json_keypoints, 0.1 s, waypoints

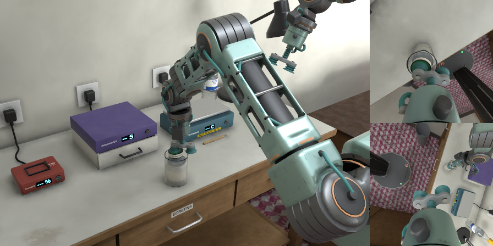R 449 -44 381, 7 41 -91, 81 50 29, 40. L 603 146 111, -8 -7 -99, -74 -66 11, 0. Camera -215 755 760, 70 -53 -48, -59 -81 3
{"right": {"points": [439.9, -93.7, 490.2, 424.2, -59.4, 372.4, 473.1, -29.4, 389.9]}, "left": {"points": [612.6, 154.0, 230.6, 595.1, 139.5, 112.4, 610.0, 152.7, 110.2]}}

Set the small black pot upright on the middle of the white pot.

{"right": {"points": [439.7, -93.6, 490.3, 424.0, -59.3, 372.5, 472.9, -29.2, 390.1]}, "left": {"points": [613.6, 155.9, 216.3, 594.0, 140.1, 98.6, 608.9, 153.2, 96.0]}}
